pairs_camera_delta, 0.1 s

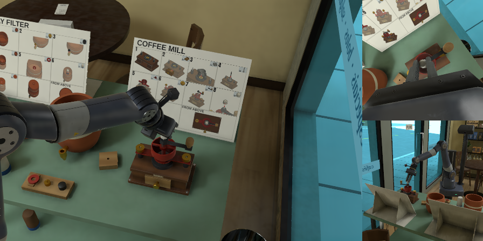R -49 34 1074, 21 32 92, 86 39 -33, 21. Base. Camera 995, 4 -70 -71

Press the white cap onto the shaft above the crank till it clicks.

position x=+0 y=+3 z=+4 grip=-10 | base forward=+0 left=+0 turn_left=+0.0
